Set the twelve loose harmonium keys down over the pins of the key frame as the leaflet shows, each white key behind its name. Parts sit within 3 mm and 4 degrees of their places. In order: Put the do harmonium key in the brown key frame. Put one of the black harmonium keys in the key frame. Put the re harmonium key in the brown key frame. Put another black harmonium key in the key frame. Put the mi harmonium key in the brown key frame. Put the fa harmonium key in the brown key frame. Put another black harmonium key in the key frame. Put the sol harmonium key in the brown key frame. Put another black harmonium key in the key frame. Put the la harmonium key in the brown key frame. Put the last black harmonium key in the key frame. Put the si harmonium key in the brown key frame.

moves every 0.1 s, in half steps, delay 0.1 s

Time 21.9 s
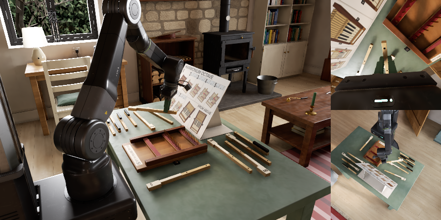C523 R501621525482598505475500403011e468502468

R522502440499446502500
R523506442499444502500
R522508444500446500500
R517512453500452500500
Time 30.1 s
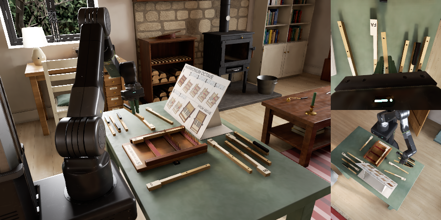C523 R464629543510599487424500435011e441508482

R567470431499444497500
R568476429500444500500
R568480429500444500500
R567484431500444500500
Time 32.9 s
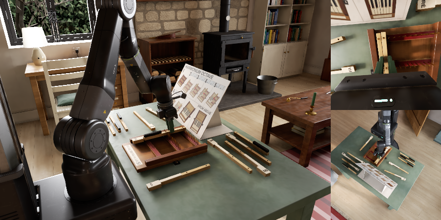C523 R506635502515599508542500409011e463498463

R501500498498500499510
R501500498498500499506
hold
hold
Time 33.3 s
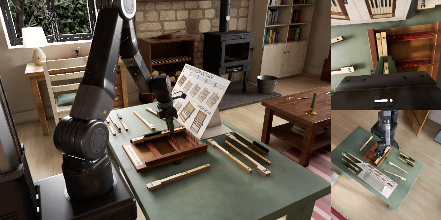C523 R506635502516599507542500409018e463498464

hold
R499498497
R501490496
R506474494501502498500
R518460485502512494500
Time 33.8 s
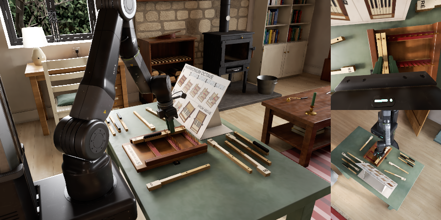C523 R506634502516599507541499409017e463497462

R535452472503524492500
R556456456502536490513
R576466442502550488500
R587478436501558485500
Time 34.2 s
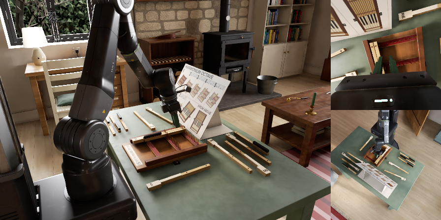C523 R516624495523597504520499402017e464493453

R588488432498560482500
R586494431495560483500
R586498431495560483500
R585504431493558483500
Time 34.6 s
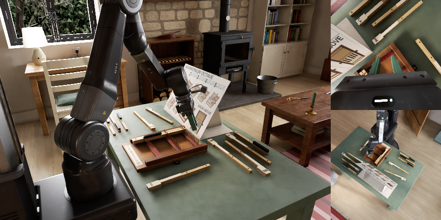C523 R536622480533594489474498403030e473495452

R583508430492558482500
R580510431488558481500
R578514432485558482500
R570520436487556483500
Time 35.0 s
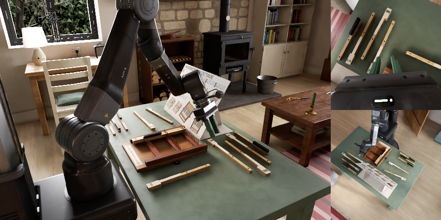C523 R554624465535587467435498424030e487503455

R561522443486550484500
R543524456488542487500
R527528473490532492500
R512522485493520495500
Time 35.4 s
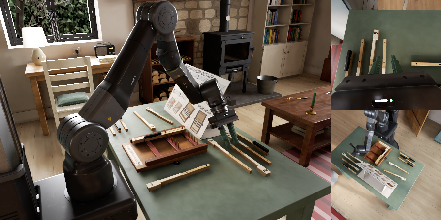C523 R566629454528580448412500452030e499513458

hold
R499500497
hold
hold
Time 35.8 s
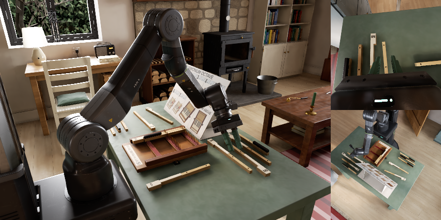C523 R567631453526579444410500457030e500515459

hold
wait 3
R503518497
R506536494500498500500
R508542495
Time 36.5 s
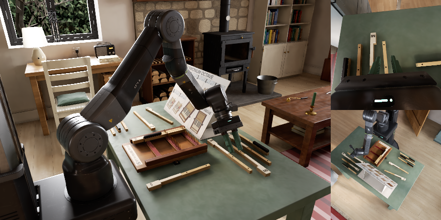C523 R568635453527579444410500456030e502517460

R505536493
R503526492
R500516494
R499508497
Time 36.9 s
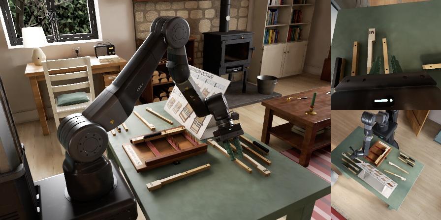C523 R569642452527579445410500456030e506521461

hold
hold
R498498499500500500470
hold
hold
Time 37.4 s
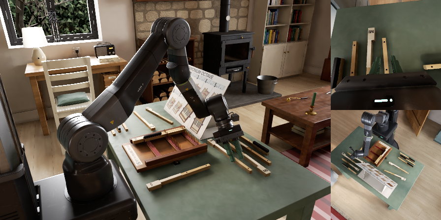C523 R569642452527579444410500456025e506522461

R501500498
hold
hold
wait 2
R496488499500498500500
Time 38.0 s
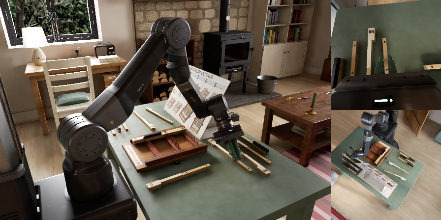C523 R569642452527579444410500456011e506522461

R492476499502494501500
R483462500503490499500
R476452502505484498500
R465440509507480498500
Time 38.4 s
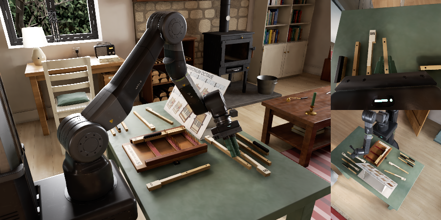C523 R566635452532580448414501449011e500514458

R455436513507476498500
R440460508504472501500
R428490504498468506500
R433500508496466505500
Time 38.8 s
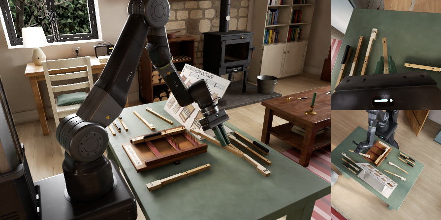C523 R553626454541581458427502432011e487502453

R445496518498466506500
R451492523499466504500
R453490525497466501500
R451490525497464501500
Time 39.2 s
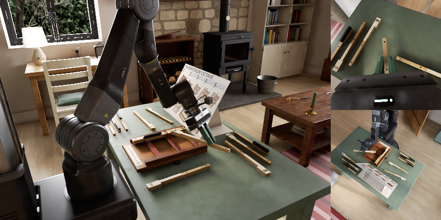C523 R542625459549581468447498415011e479498452

R449492522497464503500
R449492524497464503500
R449488529499464502500
R451486531500464500500
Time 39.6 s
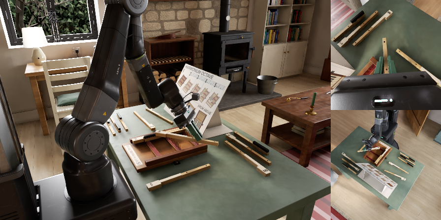C523 R531623465555581481473496404011e471493449

R450486533500462500500
R449488537500462500500
R448490543502464501500
R450492550504464499500
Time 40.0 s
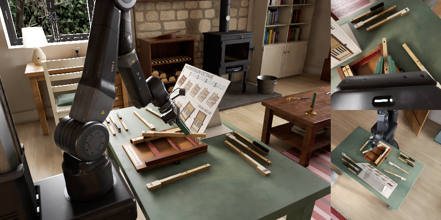C523 R519620474559581497501496400011e465490446

R451494554504464499500
R455496567504464499500
R460500575505464498500
R475512576505470498500
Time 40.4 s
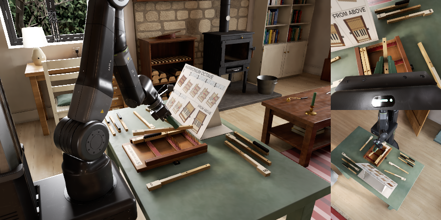C523 R509620488558580516529498404011e461490447

R488520570504476499500
R498524548504484501500
R504522525502492501500
R503514510502496501500
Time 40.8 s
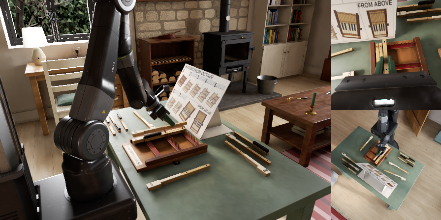C523 R507625499556579525541499409011e466494453

hold
hold
hold
R501506498
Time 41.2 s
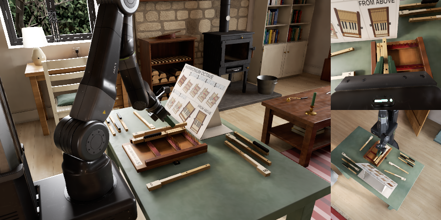C523 R508626499556579526542500409011e467494454

R501512498
R500514500
R500514500
R501514498
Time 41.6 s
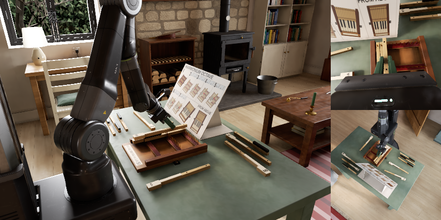C523 R508629499556579526541500409011e469496456

R501514498
R501514498
R501514498
R499514497
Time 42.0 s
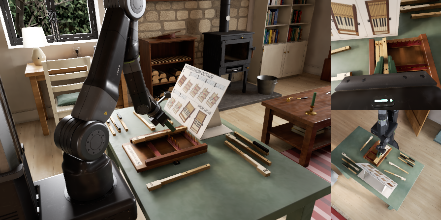C523 R508632499556579526541500409011e472498459

R499512497
hold
hold
R498500499
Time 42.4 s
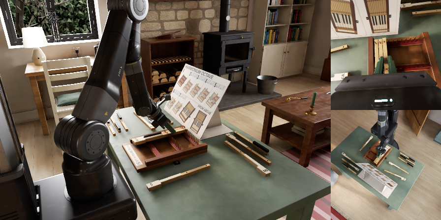C523 R508634499556579526541500409011e473500460

hold
R501498498500500500510
R501498498500500500506
hold
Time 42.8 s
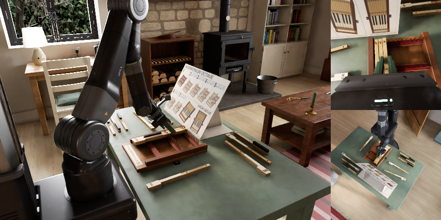C523 R508634499556579526541500409011e473500461

hold
hold
hold
R499496497
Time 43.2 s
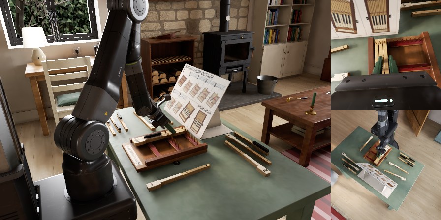C523 R508634499556579526541500409017e473500461

R503484497499502497500
R508470495499508497500
R517464489501522498500
R524466481503538497506
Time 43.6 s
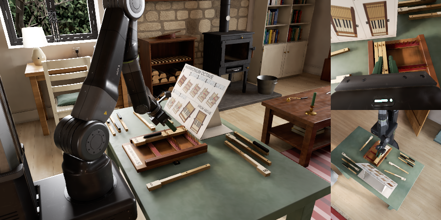C523 R510629498558578521534500406017e468497458

R527472472504552495500
R528476463505560493500
R525482460505564491500
R521486459503566491500
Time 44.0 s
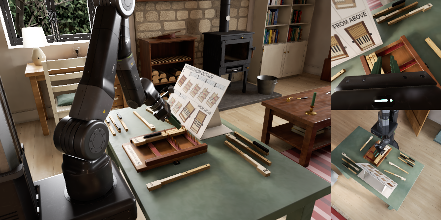C523 R516623491565576497492503400023e462496461

R519488460503566492500
R515490459502566494500
R512492460502566494500
R509494463503566497500
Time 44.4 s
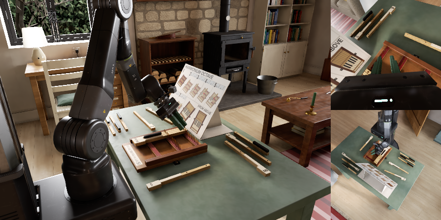C523 R520621483559573467445507417023e461499465

R508496465503566499500
R508496465503566499500
R506498466504566501500
R505498468504566501500
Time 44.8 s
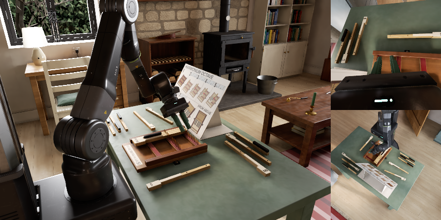C523 R521621475536575444412508454023e467502468

R506498470504564501500
R508498473503564503500
R509498476503564503500
R510500478503564503500
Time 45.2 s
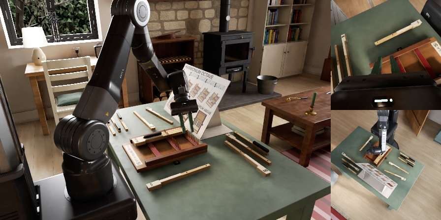C523 R523621470504577436400507502023e477506467

R512500479503564503500
R516500480503564503500
R519500483503564503500
R520498486503564503500
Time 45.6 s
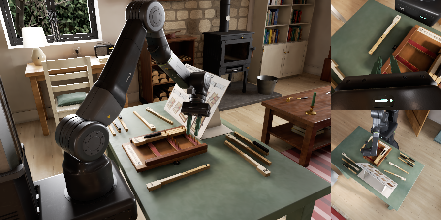C523 R527621466472578444413504550023e489510464

R524498487503564503500
R529496491503564503500
R534498493503564503500
R540500495503564503500
